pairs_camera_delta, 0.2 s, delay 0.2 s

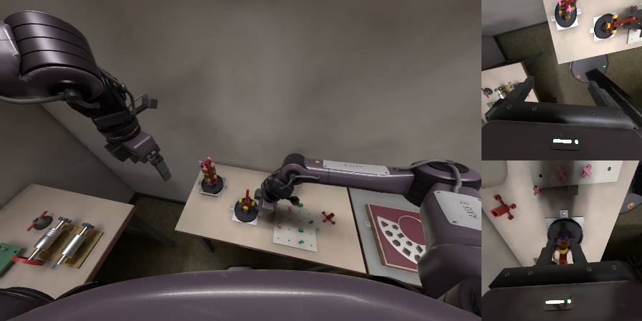R 77 180 675, -22 49 84, -19 83 -53, 33. L -246 16 436, 0 62 78, 87 38 -30, 110. Base. Camera 756, 0 -62 -78

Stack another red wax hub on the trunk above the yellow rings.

R: position x=+88 y=+9 z=-3 rotation rx=-1.8 ry=-3.7 rz=-11.3 | L: position x=+1 y=+0 z=+0 rotation rx=+0.0 ry=-0.1 rz=+0.1 | base forward=+0 left=+0 turn_left=+0.0
